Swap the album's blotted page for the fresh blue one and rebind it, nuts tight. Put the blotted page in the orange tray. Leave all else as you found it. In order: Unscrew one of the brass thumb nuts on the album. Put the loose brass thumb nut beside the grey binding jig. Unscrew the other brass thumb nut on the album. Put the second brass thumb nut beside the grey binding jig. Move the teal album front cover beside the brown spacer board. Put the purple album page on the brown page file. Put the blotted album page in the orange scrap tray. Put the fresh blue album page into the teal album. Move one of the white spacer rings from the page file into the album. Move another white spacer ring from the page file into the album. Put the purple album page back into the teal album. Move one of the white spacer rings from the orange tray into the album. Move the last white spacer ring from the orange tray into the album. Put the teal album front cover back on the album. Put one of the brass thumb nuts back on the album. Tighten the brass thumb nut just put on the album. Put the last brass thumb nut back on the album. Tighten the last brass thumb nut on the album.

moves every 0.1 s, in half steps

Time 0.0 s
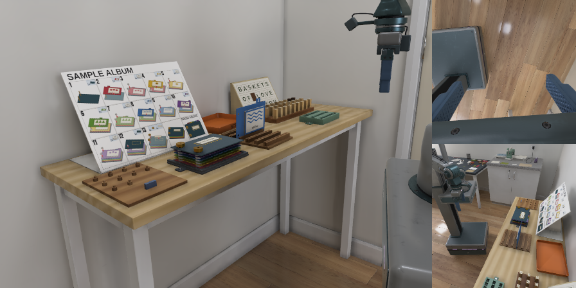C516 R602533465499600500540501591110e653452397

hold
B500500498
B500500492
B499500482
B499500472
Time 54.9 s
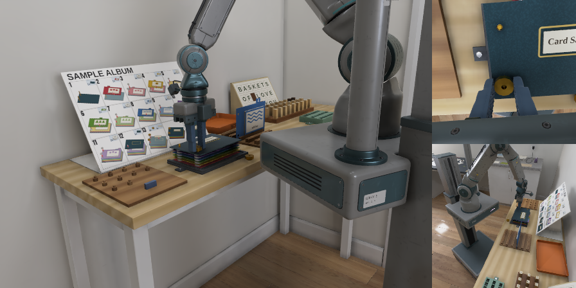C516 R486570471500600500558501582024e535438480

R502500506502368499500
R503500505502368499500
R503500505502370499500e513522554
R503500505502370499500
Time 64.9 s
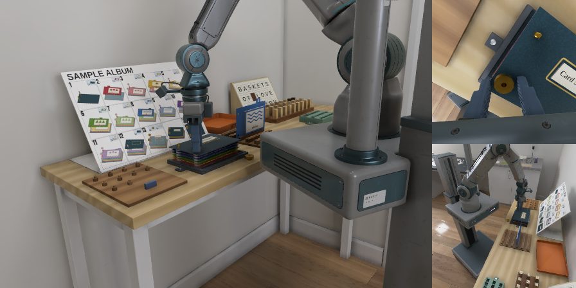C516 R486570472500600500519500598035e537440486

R500500500500628500500
R500500500498628501500
R502500499498628501500
R502500499500628500500e491490460
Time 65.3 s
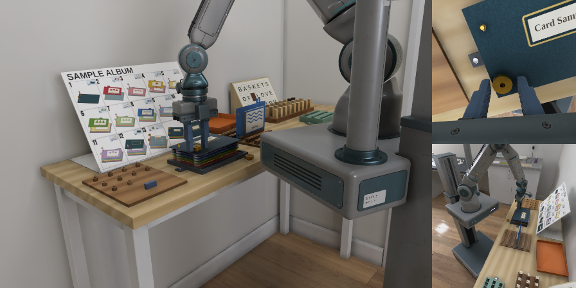C516 R486570472500600499589500546035e535437476

R502500499500628500500
R500500500500610500465
R500498500500528500500
R501500502500436500500
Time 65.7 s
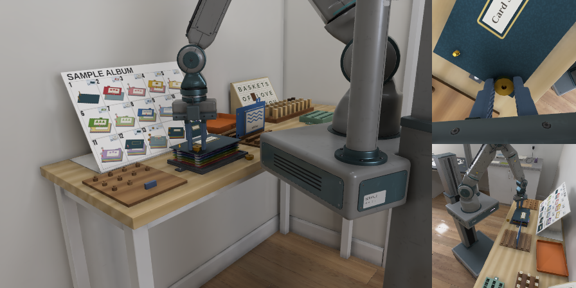C516 R486570472500600500600500502025e533436470

R501500502500384500500
R502500503502372499500e511508548
R502498503502370499500
R502498503502370499500
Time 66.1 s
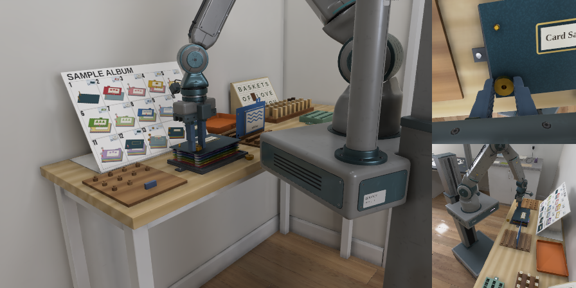C516 R486569472499600499562501579025e535438479

R502500503502372499500
R502500503502372499500
R502500503502372499500e512520552
R502500503503372498500
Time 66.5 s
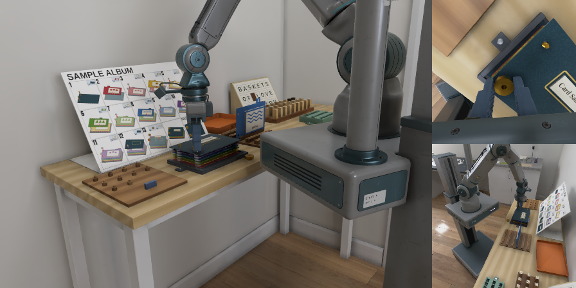C516 R486570471500600499477501597025e537441489

R501500504503372498500
R501500504503372498500e511526551
R501500504503372501500
R501500504502372499500
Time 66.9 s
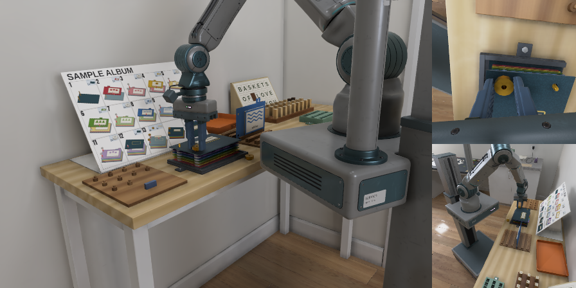C516 R486570471500600499410500543025e540446499

R501500504502372499500
R501500504502372499500e511536548
R502500503502370499500
R502500503502370499500
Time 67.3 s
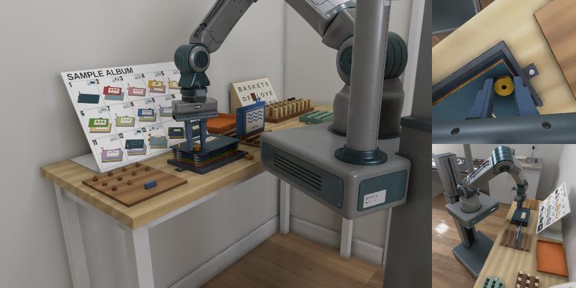C516 R486570471500600499410499456025e542453508

R502500503502372499500e510538542
R501500502503372498500
R501500502503372498500e505542535
R501500502503372498500
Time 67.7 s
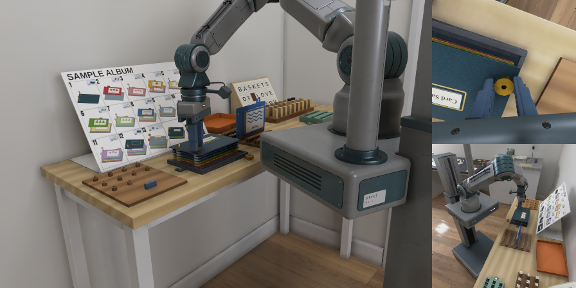C516 R486569471499600499478499403025e544461516

R501500502503372498500
R501500502503380498500e503534525
R501500502502420499500
R501500502502466499500
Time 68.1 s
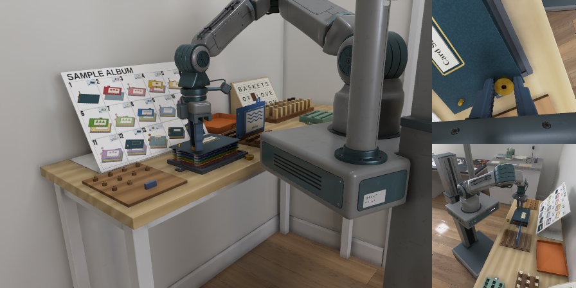C516 R486569471499600499544500410025e545468521

hold
hold
R501500502500550500510
R501500502500600500500
